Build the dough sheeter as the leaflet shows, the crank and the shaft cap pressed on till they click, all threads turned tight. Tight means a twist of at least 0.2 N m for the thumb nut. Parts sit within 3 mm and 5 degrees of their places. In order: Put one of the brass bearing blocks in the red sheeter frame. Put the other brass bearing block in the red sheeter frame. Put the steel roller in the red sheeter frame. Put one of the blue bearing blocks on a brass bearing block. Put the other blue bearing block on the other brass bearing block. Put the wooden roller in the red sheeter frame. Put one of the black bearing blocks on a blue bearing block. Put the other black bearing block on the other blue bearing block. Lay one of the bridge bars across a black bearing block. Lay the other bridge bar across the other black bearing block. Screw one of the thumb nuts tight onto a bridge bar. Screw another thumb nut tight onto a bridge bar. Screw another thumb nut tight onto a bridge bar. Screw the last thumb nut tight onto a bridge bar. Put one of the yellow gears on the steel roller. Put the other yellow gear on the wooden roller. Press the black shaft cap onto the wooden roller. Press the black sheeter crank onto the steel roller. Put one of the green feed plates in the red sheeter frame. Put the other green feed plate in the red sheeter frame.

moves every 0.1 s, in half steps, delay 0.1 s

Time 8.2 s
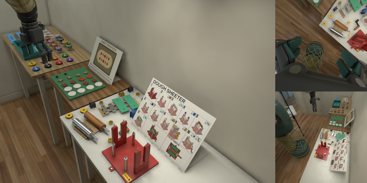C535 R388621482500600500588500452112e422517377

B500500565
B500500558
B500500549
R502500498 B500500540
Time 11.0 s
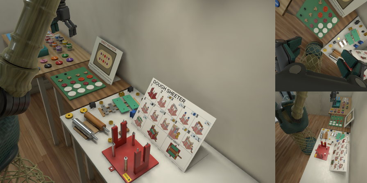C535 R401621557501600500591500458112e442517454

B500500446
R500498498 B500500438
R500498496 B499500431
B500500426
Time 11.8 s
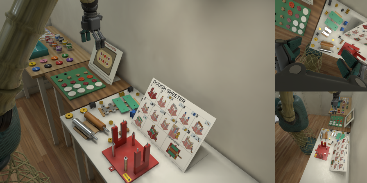C535 R450622519500600500568500427112e449517408

B500500430
B500500438
B500500446
R498500504 B500500455
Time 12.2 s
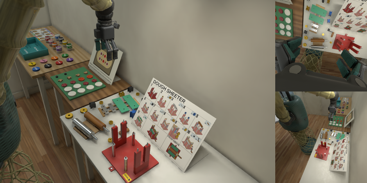C535 R469621492500600500552500414112e445517384

B500500467
B500500478
R500500504 B500500490
R498500506
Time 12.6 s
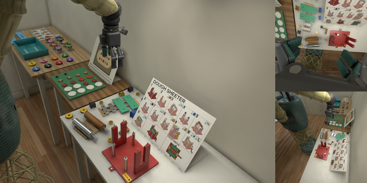C535 R476621476500600500542500409112e441517372

R498500504
hold
hold
R500490506
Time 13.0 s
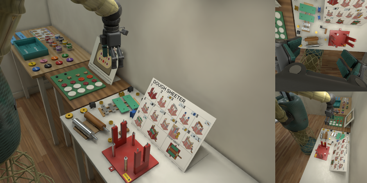C535 R476621477501600500542500409112e441517372

R499486516
R500504540
R501532560500500500493
R502558576e524522581
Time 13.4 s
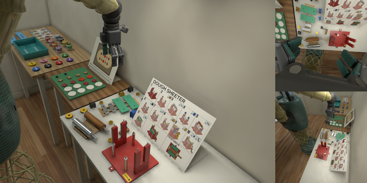C535 R476620480501600500542500409112e441517375

R502572580500502498487e525530587
R500578580
R498576580502500498494
R500574582
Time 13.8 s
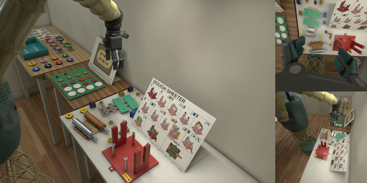C535 R477635497501600499541499409098e446523394

R500578582502500498493
R502578582502502498500e517548587
R502576580502502498494e516552583
R502576578e512556583
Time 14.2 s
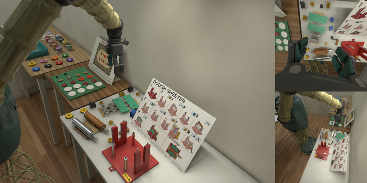C535 R477651515502600500541499409085e449532415

R500578578502500498494e508560583
R502580578502502496500e506562580
R502580576502502496493
R502584574
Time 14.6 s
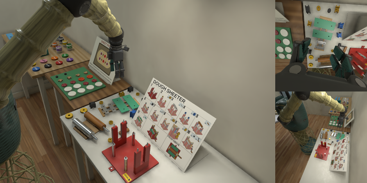C535 R477668531503600500540499408072e451546433

R502586572504500498496
R502588568
R503590562502502498500e503582564
R503594556e507588556
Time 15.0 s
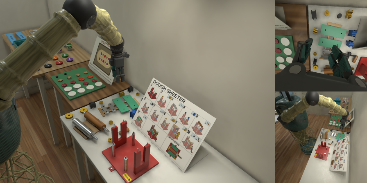C535 R478686547503600501540500408060e452562449

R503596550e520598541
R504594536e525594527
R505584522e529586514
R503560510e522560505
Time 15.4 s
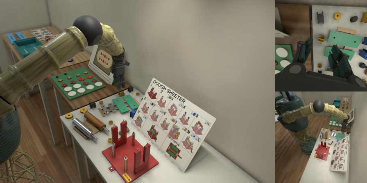C535 R478706558504600501539500408060e455582459

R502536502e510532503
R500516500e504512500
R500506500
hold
